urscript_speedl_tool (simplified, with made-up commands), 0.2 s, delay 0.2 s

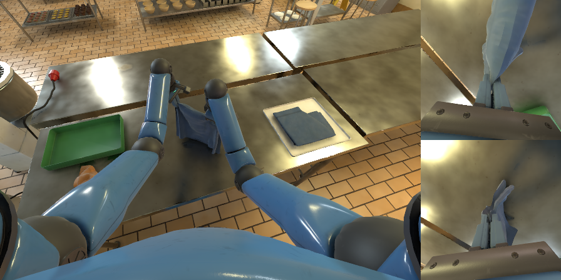R 24 612 496, 3 98 19, -45 18 -88, 8. L -170 610 611, 6 98 19, -49 19 -85, 8. Base. Head 0 57. Camera 853, 0 84 54, 100 0 0

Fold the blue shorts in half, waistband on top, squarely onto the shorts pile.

right: speedl(in_tool([0.036, -0.091, -0.053, 0.17, -0.10, -0.45]), a=5)
right: rq_move(239)
left: speedl(in_tool([0.034, 0.015, -0.074, 0.20, -0.13, -0.49]), a=5)
left: rq_move(243)
set_base([0.000, 0.000, 0.00])
set_head([0.00, 0.00])
